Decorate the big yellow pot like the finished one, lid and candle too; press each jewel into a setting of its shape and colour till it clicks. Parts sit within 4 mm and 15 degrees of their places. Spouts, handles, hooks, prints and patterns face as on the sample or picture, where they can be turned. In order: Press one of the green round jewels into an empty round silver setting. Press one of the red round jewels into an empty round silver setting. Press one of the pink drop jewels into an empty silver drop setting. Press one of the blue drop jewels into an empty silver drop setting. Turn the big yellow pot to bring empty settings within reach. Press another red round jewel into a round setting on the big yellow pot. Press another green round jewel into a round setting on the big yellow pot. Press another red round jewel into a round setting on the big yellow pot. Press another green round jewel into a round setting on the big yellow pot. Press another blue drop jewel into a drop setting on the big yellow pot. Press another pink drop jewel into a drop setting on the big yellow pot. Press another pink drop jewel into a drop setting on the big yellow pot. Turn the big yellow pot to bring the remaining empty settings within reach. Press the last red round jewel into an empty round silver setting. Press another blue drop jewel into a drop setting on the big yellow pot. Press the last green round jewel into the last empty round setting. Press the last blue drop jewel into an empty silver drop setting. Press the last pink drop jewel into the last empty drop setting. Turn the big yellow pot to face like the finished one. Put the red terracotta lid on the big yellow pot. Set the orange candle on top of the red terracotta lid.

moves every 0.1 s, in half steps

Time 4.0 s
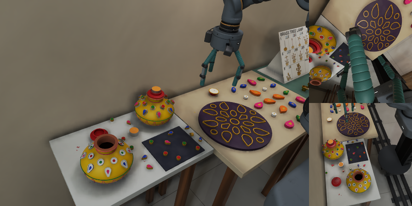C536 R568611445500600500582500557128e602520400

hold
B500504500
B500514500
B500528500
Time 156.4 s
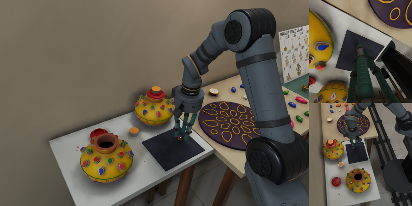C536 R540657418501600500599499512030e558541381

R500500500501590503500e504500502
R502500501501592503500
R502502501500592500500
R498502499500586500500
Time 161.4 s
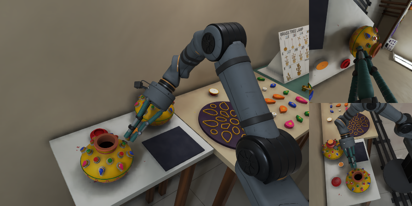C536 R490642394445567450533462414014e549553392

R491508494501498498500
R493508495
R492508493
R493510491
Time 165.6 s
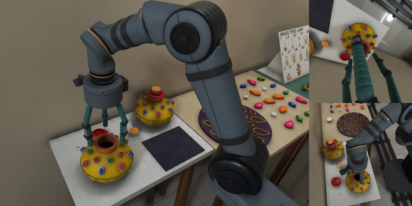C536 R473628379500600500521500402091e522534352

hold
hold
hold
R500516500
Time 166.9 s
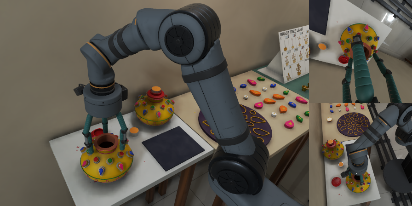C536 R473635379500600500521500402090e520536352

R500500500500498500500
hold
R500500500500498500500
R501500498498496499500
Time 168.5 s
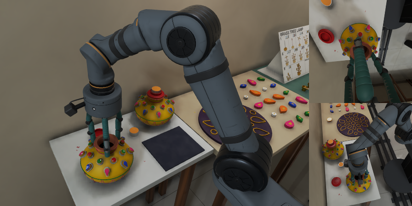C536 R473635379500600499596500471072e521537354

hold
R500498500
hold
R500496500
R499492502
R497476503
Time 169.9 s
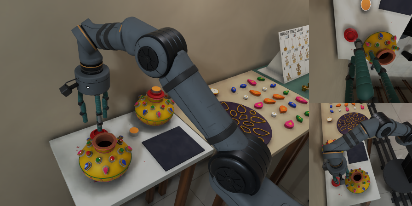C536 R461635405499600502600501494063e509552367

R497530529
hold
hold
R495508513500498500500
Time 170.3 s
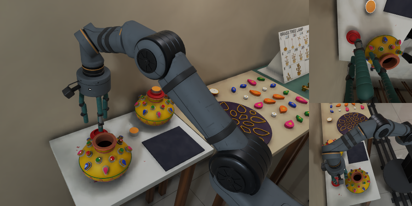C536 R460637407498600502600502495063e508554369

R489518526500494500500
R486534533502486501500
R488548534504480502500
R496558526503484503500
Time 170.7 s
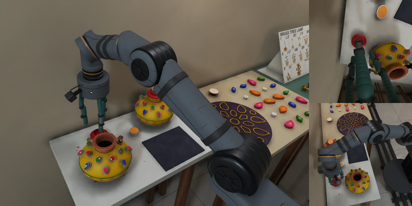C536 R458646414497600503600503506063e505562374

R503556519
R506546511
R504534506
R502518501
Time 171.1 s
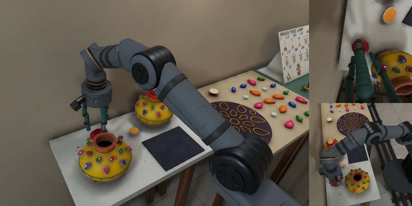C536 R459655416496600503600504507063e506566376

hold
hold
hold
R499510502
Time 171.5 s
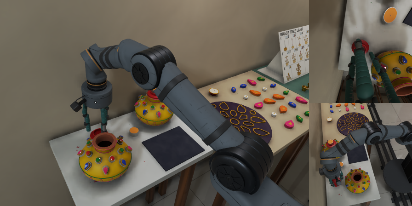C536 R459655416496600504600504507063e506566376

R499520502501500498500
R499522502
R497514501
R497506501
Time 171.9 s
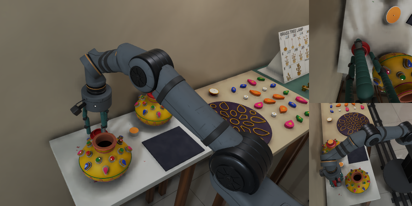C536 R459659416497600504600503507063e505568377

hold
hold
R500500500
R500500500500500500478
R501500498
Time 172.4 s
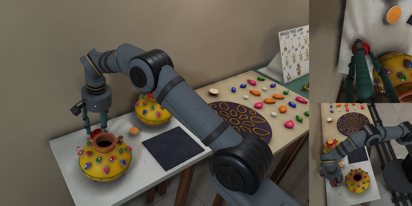C536 R459659416497600504600503507060e504568377

hold
hold
hold
hold
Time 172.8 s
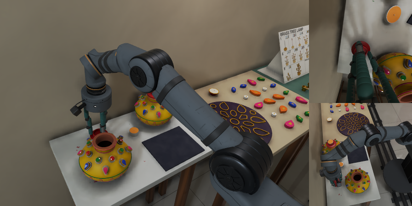C536 R459659416497600504600503507047e505568377

hold
R500500500500500500492
R500496500
R502480496
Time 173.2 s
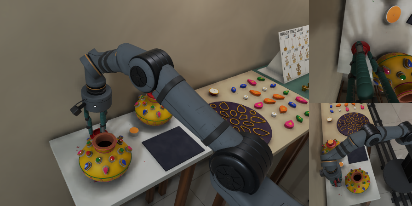C536 R459658416497600504600503507046e505568377

R501458492
R503432482
R503416471
R508408458
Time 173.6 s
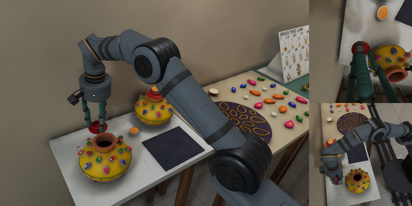C536 R460643411496600504600503507046e507559373

R514410450
R522416440
R528424431
R533438425
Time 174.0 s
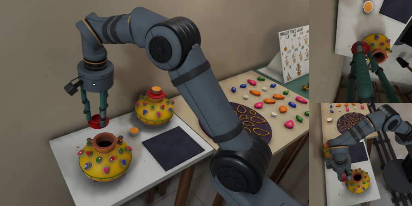C536 R464626398496600505600504508046e514545363

R534452421
R534472425
R529490434
R520508450
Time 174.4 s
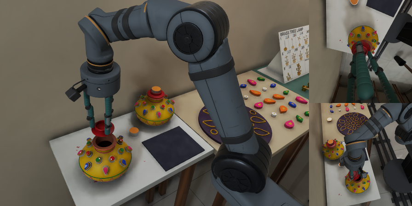C536 R471621383496600505600503508046e523534353

R510516465
R504512484
R502504496
hold
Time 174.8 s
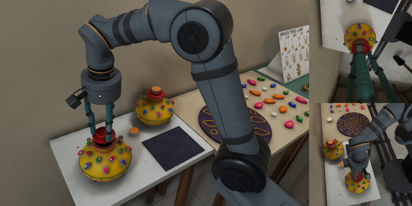C536 R472623380497600504600503508046e524533350

hold
R500506500
R501514498
R501522498497500501500
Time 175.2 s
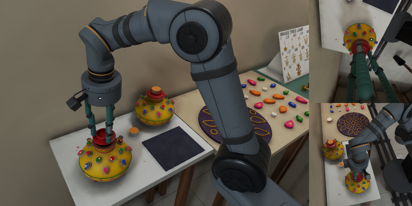C536 R472625380497600504600503507046e524533351

R500522500
R502520501
R500514500
hold
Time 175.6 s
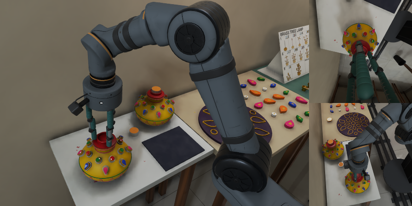C536 R472629380496600503600503507046e523534352

hold
R500502500500500500510
R500500500500500500507
hold
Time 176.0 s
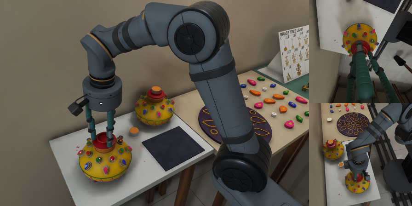C536 R472629380497600503600503507053e523534352

R500496500
R502482505
R508470518500496500500
R517482544500484500500
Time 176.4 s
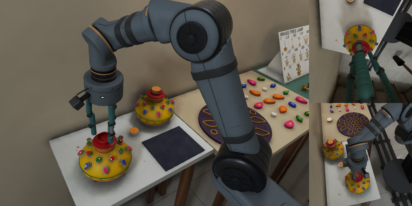C536 R473625383496600503599503510054e525534352

R528504565499472497500
R533526572499466497500
R532540569499466497500
R532546565501466498500
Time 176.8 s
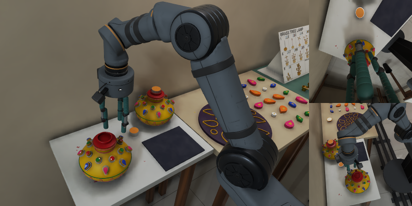C536 R479630396498600502595502531054e526537361

R532550565501464498500
R531552562501464498500
R532554560501464498500
R530554560500464500500
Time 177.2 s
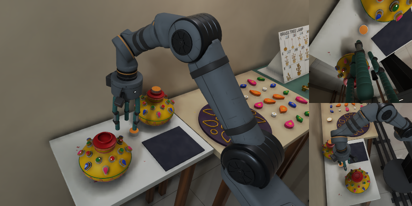C536 R487643411499600501581500558054e526544372

R531554558498464499500
R527550552501468498500
R521546543501474498500
R513538531502484501500
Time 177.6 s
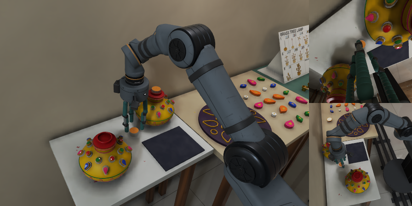C536 R492653421500600499566500575054e527553381

R509530521502494501500
R505516509
hold
R500500500
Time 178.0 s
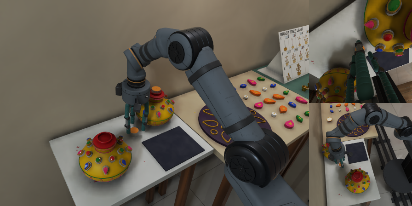C536 R493656423500600500565500576054e527555384

hold
R500502500
R497512501
R496522500
R496524500
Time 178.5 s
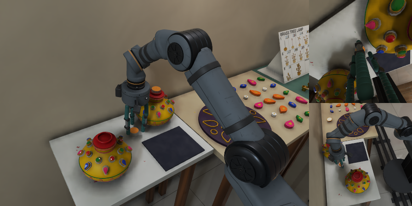C536 R493659424500600500565500576054e526557384

R497518501500498500500
R500508500
R500502500500500500500
hold
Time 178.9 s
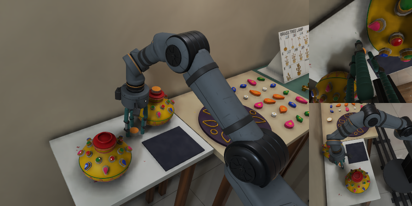C536 R492661424500600500565500576054e526558385

hold
hold
R500500500500500500480
hold
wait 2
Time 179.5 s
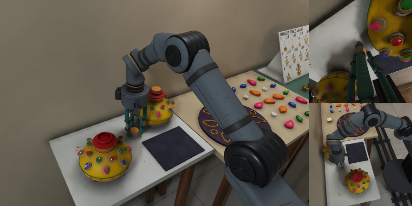C536 R492661424500600500565500576041e525558385

hold
hold
R500498500
R498482495500500500496
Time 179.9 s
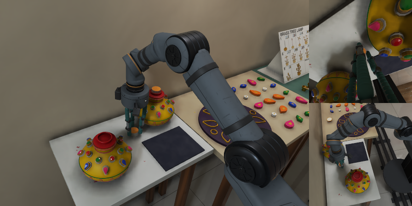C536 R492661424500600500565500576037e525558385

R494464487
R488446471
R482434458
R475426449
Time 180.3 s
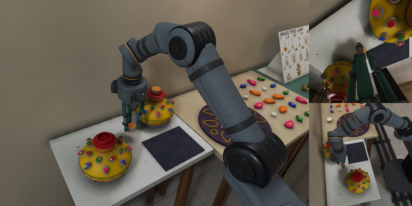C536 R490650418500600501565500576037e526551379

R473426444e502464458
R471428439
R471430439
R467434433
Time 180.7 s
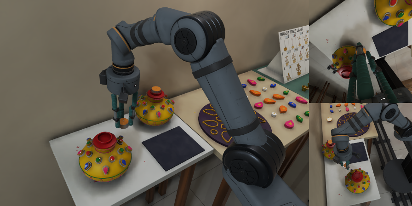C536 R484634405499600501565500576037e527542369

R466440430
R465448427
R466456430
R470470436
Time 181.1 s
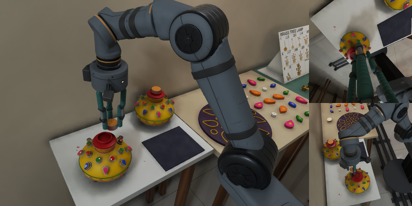C536 R476622388500600501565500576037e525537358

R476484443
R483500456
R490512472
R494512487
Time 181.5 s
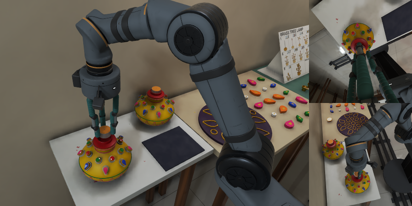C536 R472622380500600500565500576037e523535353

hold
hold
hold
R499504502
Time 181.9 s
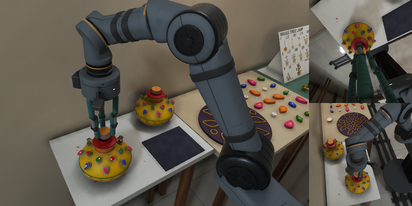C536 R472622380500600500565500576037e523535353

R497510501497500501500
R497516501
R500518500
R500514500
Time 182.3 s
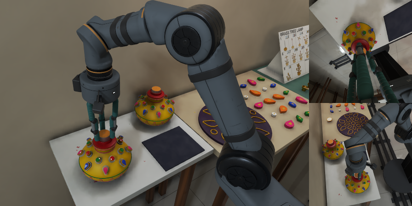C536 R472626380500600499565501576037e523536354

R500508500
R502504501
R502502501
hold
hold
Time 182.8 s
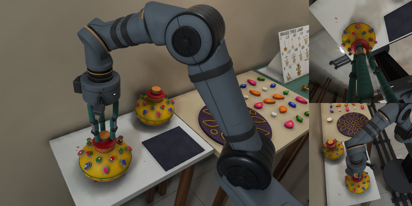C536 R472626380500600499565501576037e523536354

R500500500500500500533
hold
hold
hold
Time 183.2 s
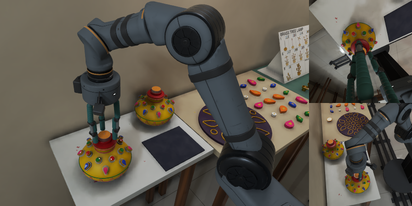C536 R472626380500600499565501576055e523536354

hold
hold
hold
hold
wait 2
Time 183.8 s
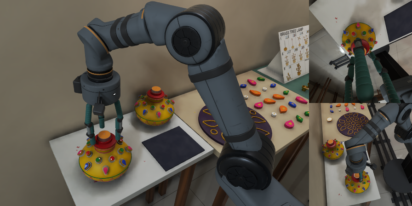C536 R472626380500600499565501576070e523536354

R500488500
R501468498
R506446491
R513432479
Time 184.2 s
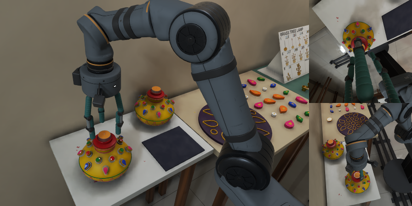C536 R473618379499600499565501576070e524535353

R521430470501500498500
R522436466503500499500
R522456468
R518478473
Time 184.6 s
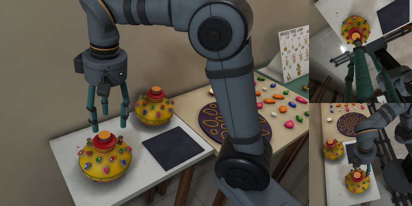C536 R477607373499600500565500576070e531530347

R511492483
hold
hold
R500502500
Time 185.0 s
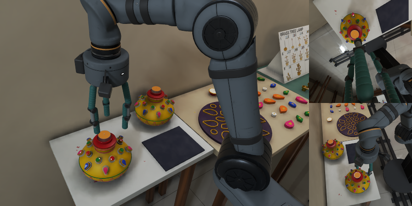C536 R479606370499600500565500576070e533529346

hold
hold
hold
hold
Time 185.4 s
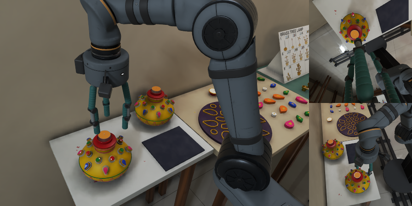C536 R479606370500600500565500576070e532529346

hold
hold
hold
hold
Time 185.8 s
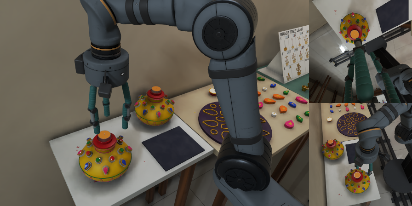C536 R479606370500600500565500576070e532529346

done
